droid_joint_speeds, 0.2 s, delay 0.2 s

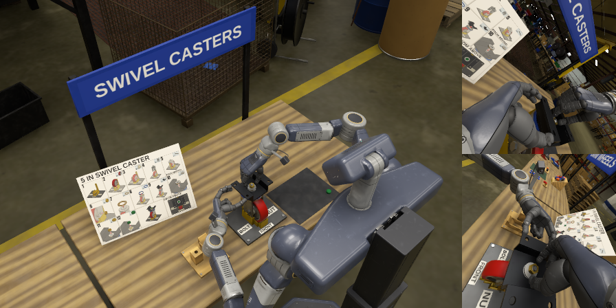R joints 30 89 -84 90 101 -61 -19, 473 8 210, 0 0 -100, 23 97 0, 17, tips 14 24 124, 15 69 125, 7 44 73, -10 40 66, -21 39 59. L joints 87 37 -98 104 112 -36 20, 469 89 205, 2 -100 0, -100 -2 10, 70, tips 15 -4 124, 24 -89 125, 7 -89 125, -10 -40 66, -21 -39 59. Torso joints 571. Base. Camera -310 731 1472, 55 -43 -72, -63 -78 -1

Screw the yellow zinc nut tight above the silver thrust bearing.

[-0.50, -0.01, 0.16, -0.82, 0.34, -0.92, -1.60, 0.91, 0.000, 0.006, 0.000, 0.000, 0.000, 0.000, 0.000, 0.000, 0.000, 0.000, 0.000, 0.000, 0.000, 0.000, 0.000, 0.00, 0.00, -0.01, 0.01, -0.01, 0.01, 0.01, 0.28, 0.000, 0.000, 0.000, 0.000, 0.000, 0.000, 0.000, 0.000, 0.000, 0.000, 0.000, 0.000, 0.000, 0.000, 0.000, 0.000, 0.000, 0.000, 0.00]
